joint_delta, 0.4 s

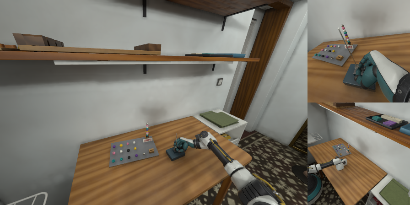R joints 17 55 72 107 -60 -6, 508 -447 43, 11 76 -64, 99 -11 5, 0, tips 18 37 107, 19 53 108, 7 43 67, -10 41 60, -22 40 54. Torso joints 313. Base. Camera 104 -49 628, 80 -44 -40, -47 -88 3

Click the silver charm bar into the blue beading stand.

R501500498500499499500t500498500i500502500m500500500r500500500l501500500 B500500500
